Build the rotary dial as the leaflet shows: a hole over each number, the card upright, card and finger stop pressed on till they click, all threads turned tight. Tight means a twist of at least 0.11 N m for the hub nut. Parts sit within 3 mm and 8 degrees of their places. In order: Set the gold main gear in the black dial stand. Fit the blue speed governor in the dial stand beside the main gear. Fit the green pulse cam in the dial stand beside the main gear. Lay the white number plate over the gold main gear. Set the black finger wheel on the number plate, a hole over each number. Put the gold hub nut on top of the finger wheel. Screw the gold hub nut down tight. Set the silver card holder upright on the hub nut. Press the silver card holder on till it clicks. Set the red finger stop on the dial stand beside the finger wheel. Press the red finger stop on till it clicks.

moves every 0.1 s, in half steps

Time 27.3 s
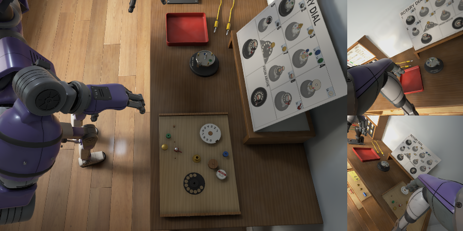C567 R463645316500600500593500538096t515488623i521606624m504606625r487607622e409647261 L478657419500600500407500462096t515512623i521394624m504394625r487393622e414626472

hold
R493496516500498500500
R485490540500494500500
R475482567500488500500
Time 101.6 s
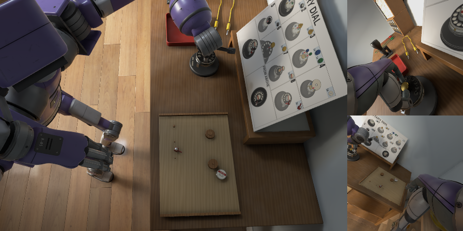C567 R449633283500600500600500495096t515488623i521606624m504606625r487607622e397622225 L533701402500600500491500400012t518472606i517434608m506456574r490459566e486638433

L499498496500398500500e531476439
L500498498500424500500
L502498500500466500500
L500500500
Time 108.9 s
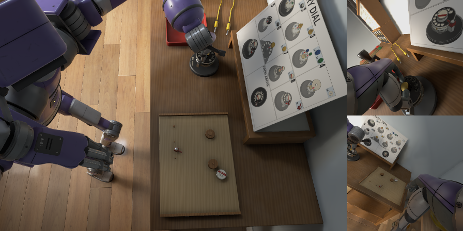C567 R449633283500600500600500495096t515488623i521606624m504606625r487607622e397622225 L533702402501600499473499404012t518472607i517434608m507457574r490460566e483638438

L497500497500398502500e540488435
L499500496500398502500e535478437
L501498498500408502500e525484449
L501500498500450500500
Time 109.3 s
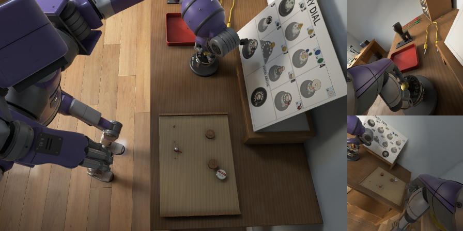C567 R449633283500600500600500495096t515488623i521606624m504606625r487607622e397622225 L533701402500600500546500411012t518472607i517434608m507457574r490460566e490635425

L500500500
hold
L500500500500500500500
L500500500
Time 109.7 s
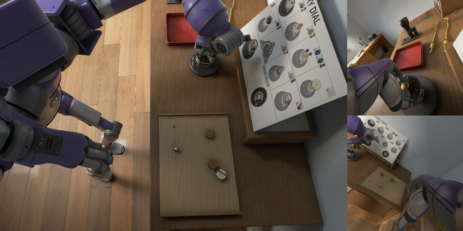C567 R449633283500600500600500495096t515488623i521606624m504606625r487607622e397622225 L533701402500600500552500415012t518472607i517434608m507457574r490460566e491635425

Lt500496499i500504500
Lt500495499i501505500
hold
Lt500502500
Lt500498498i500503498
Lt501494497i501507496m500500497r500500497
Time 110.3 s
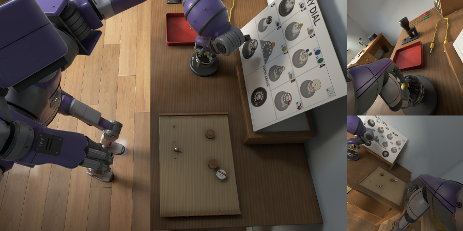C567 R449633283500600500600500495096t515488623i521606624m504606625r487607622e397622225 L533701402500600500552500415008t517471606i518438608m507457574r490460566e491635425

Lt501488495i502510494
Li502510496m500500497r500500497
L500500502500514500500t501488495i502511495m500500497r500500497
L500500502500552500500m500500497e490488517
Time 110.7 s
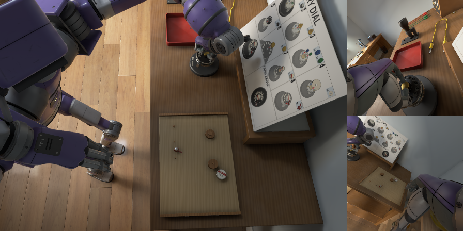C567 R449633283500600500600500495096t515488623i521606624m504606625r487607622e397622225 L533701402500600500549500413007t518469606i518438607m507457570r490460562e491635425

L503502503500586500500m500500497r500500497
L503502503500600500500m500500497r500500497
L503502503500604500500e462492556
L503502503500604500500m500500497r500499498
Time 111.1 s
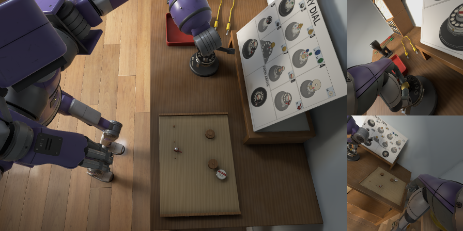C567 R449633283500600500600500495096t515488623i521606624m504606625r487607622e397622225 L533701402500600500479500402007t517469607i518438608m507457566r490460558e484633435

L502502501500602500500
L504502501500602500500e436542578
L504502501500604500500m500499498r500499499
L504502501500604500500
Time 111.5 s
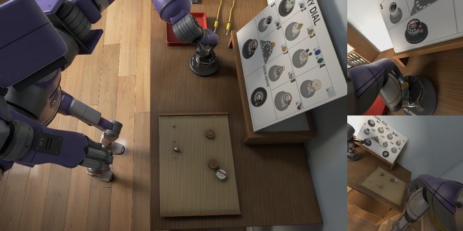C567 R449633283500600500600500495096t515488623i521606624m504606625r487607622e397622225 L533701403500600500417500445007t517469607i518438608m507456564r490458557e471639451

L504502501500604500500
L504502499500602500500r499499499
L504502499500596500500
L503502497500590500500
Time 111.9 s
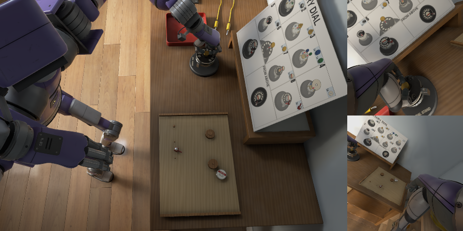C567 R449633283500600500600500495096t515488623i521606624m504606625r487607622e397622225 L534701403500600500402500518007t517469607i518438608m507456563r490457556e457646460

L503502497500586500500
L501502498500582500500
L501504498500582500500
L501502498500584500500
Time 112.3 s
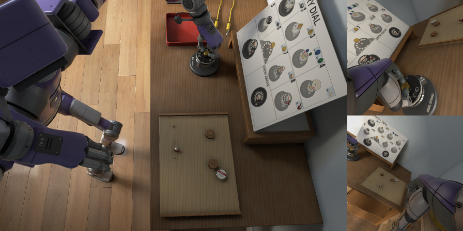C567 R449633283500600500600500495096t515488623i521606624m504606625r487607622e397622225 L534701403500600500426500567007t517469607i518438608m507456563r489457556e457647460

L501502498500592500500
L501502496500598500500
L501502496500604500500e576484448
L499502496502604500500
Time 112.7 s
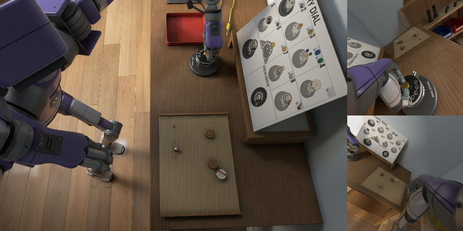C567 R449633283500600500600500495096t515488623i521606624m504606625r487607622e397622225 L534701402500600500496500600007t518469607i518438608m507456563r489457556e469644452

L499502496502606500500
L497504497502604501500e576492419
L497504497502604501500
L498502499502598501500e556494421
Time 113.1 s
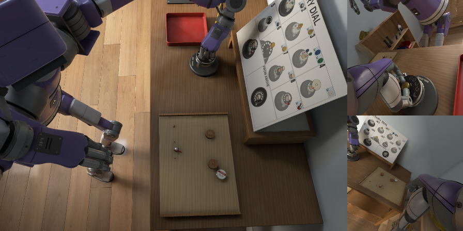C567 R449633283500600500600500495096t515488623i521606624m504606625r487607622e397622225 L534701401501600499568500573007t518469607i518438607m507456563r489457556e485642436

L498502499502562501500
L498502500502524501500
hold
hold
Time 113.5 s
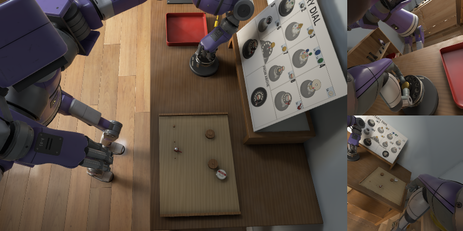C567 R449633283500600500600500495096t515488623i521606624m504606625r487607622e397622225 L534701401500600499586500552007t518469607i518438607m507456563r489457556e489642430

Lt500491496i501508497
Lt500497499i500503499
Lt500501500i500499500
Lt500502500
Lt500503500i500498500
Li500498500
Lt500502500i500498500
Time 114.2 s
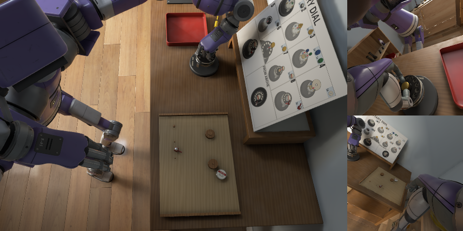C567 R449633283500600500600500495096t515488623i521606624m504606625r487607622e397622225 L534702401500600499586500552010t518472607i518437608m507456563r489457556e489642430

L500500500i500498500m500500502r500501502
L500500500500492500500t499500500m500501506r500501505
L500500500502456500500m500502507r501503506
L502500501502418500500m500501507r501502507e459496561
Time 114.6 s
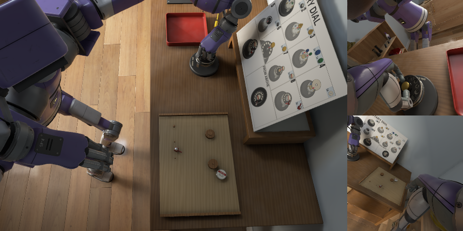C567 R449633283500600500600500495096t515488623i521606624m504606625r487607622e397622225 L534702401500600501572499569012t517473607i518434608m507457569r490459561e487642433

L503500503500400500500m500500506
L501500504498394500500r500500504
L501498504498394499500e422506582
L500498502498396499500
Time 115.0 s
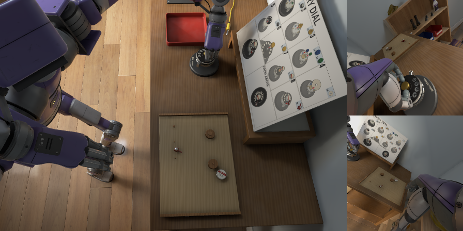C567 R449633283500600500600500495096t515488623i521606624m504606625r487607622e397622225 L534702402500600501502499600012t517473607i518434608m507457574r490460566e473643449

L500500502498402500500
L499500502500404500500
L499500502500410498500
L499500502498412499500
